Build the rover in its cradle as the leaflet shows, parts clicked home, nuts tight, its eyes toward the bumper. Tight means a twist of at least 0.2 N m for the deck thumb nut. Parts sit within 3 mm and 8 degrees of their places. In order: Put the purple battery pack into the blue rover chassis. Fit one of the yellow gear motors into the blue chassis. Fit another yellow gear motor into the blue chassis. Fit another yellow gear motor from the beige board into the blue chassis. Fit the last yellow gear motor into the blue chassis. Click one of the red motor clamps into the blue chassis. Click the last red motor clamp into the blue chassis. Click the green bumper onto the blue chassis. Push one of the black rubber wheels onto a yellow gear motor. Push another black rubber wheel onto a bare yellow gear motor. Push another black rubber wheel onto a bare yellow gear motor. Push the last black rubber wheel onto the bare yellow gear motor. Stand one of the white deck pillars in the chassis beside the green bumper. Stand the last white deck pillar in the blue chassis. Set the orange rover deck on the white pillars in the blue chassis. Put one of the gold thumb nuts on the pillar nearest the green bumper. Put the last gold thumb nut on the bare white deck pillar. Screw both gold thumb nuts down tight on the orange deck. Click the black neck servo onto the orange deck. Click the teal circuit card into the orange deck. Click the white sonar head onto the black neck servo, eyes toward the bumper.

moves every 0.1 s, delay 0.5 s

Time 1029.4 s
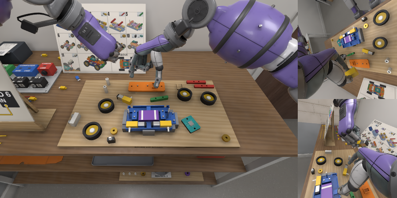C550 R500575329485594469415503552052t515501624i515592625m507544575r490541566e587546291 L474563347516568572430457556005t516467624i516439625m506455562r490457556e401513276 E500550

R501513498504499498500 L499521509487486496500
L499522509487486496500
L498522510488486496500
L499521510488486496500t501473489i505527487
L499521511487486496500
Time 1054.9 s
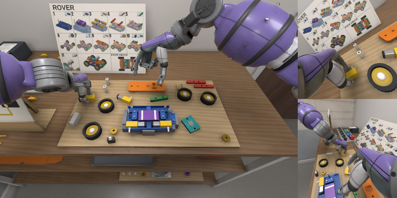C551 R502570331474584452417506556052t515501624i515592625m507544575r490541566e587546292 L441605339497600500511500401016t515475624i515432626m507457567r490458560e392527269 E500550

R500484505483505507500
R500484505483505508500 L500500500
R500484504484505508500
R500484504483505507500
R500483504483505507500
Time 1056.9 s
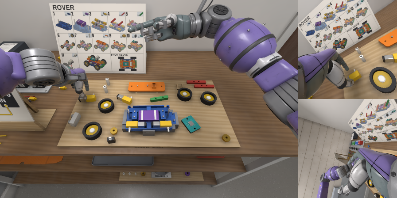C551 R500540340434480428427535558052t515501624i515592625m507544575r490541566e579556292 L442600339500600500510500401017t515475624i515430626m506456574r490460566e391526267 E500550

R500500500 L500509500t500495500i500504500
Lt500496500i500504500
Lt500496500i500504500
Lt500499500i500501500
Lt501489497i501510497m500500499r500500499
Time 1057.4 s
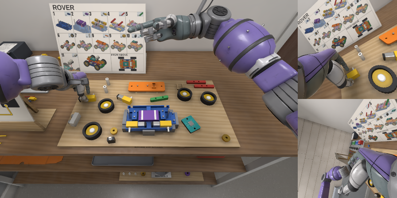C551 R500540340434480428426535558052t515501624i515592625m507544575r490541566e579556292 L441605339500600500512500401013t515473624i516434625m506456574r490460566e391528268 E500550

Lt502479492i503520492m500500497r500500497
R497501500 L500498500t503472488i505527488
R485502502 L501490500499503501500i505526488m500500497r500500497e500490500
R473504504 L503481499499506503500i505527488m500500497r500500497
R469505501 L505479499499511505500m500500497
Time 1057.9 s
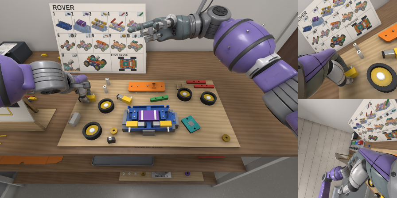C550 R500540340434480428426535558052t515501624i515592625m507544575r490541566e579556292 L441607339500600501512501401007t515469625i516438626m506456574r490460566e392529269 E500550

R474506497 L507483498499515507500m500500497r500500497
R486505497 L508486497499517508500
L509486497499518508500m500500497r500499497
L509486497498518508500
L509486497498518508500m500500497r500499498
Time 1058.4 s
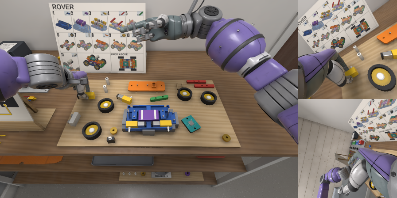C551 R493540341434480428426535558052t515501624i515592625m507544575r490541566e575555294 L442602339497600500506500400004t516467624i516439625m506456570r490460561e392526268 E500550

L509486497499518508500e505486503
L508487497499518508500m500499498r500499499e504487502
L507486497500517509500e503488501
L507486497502517509500e501491499
L507486497503517508500m500500499r500499499e498498497
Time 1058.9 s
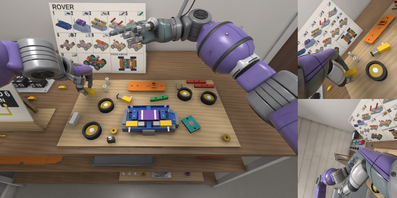C551 R487542340434480428426535558052t515501624i515592625m507544575r490541566e571557294 L446593337482598501473496404004t516466624i516439625m506456565r490459557e393520268 E500550

L507486496504517508500e495504495
L506486496505516508500e496500495
L505486496506517508500e497495494
L505485497506517508500
L505486496505517508500
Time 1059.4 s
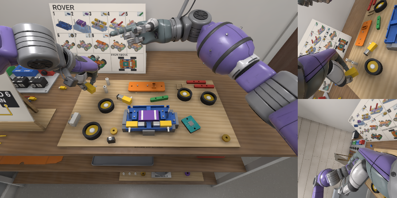C551 R487542340434480428426535558052t515501624i515592625m507544575r490541566e571557294 L449587337469595510447492415005t516466624i516439625m506455563r490458557e394515269 E500550

L506486496505516508500
L505486497506516508500e494502493
L505486497506516508500e495504494
L504487497505516508500e496500494
L504486496505517508500e497496493
